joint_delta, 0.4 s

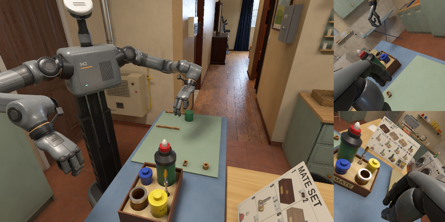R joints 25 83 -28 116 71 -53 21, 578 -318 244, 1 0 -100, 94 34 1, 5, tips 16 36 124, 24 58 125, 6 58 125, -13 40 66. L joints 17 66 -11 113 98 -73 -42, 511 256 216, 2 -6 -100, -29 96 -6, 76, tips 17 0 123, 28 -93 125, 6 -93 125, -13 -40 66. Torso joints 800. Base. Camera 1105 -381 663, -66 59 -46, 68 73 -4

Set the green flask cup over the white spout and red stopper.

R500500500500499500500501t500500500i500500500m500500500r500500500 L250563679515549527409499t500500500i500500500m500500500r500500499
